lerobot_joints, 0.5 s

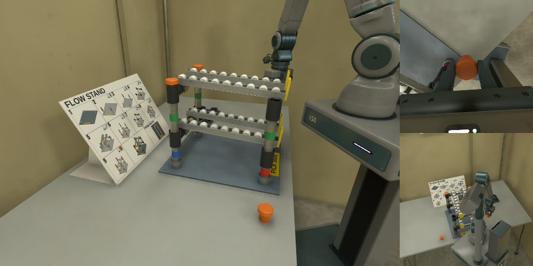R joints 55 23 -15 140 20 18 -13, 181 -301 932, 1 0 -100, -96 -26 -1, 38. Torso joints 590. Base. Camera 680 560 1227, -19 -88 -43, -98 21 0
{"j1.pos": 54.9, "j2.pos": 23.1, "j3.pos": -15.0, "j4.pos": 139.8, "j5.pos": 20.3, "j6.pos": 18.5, "j7.pos": -13.4, "grip.pos": 34, "t1.pos": 589.9, "forward.pos": 0.0, "left.pos": 0.0, "turn_left.pos": 0.0}

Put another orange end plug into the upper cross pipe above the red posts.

{"j1.pos": 36.6, "j2.pos": -0.5, "j3.pos": -24.9, "j4.pos": 135.8, "j5.pos": 0.1, "j6.pos": 44.5, "j7.pos": 13.1, "grip.pos": 25, "t1.pos": 589.8, "forward.pos": 0.0, "left.pos": 0.0, "turn_left.pos": 0.0}
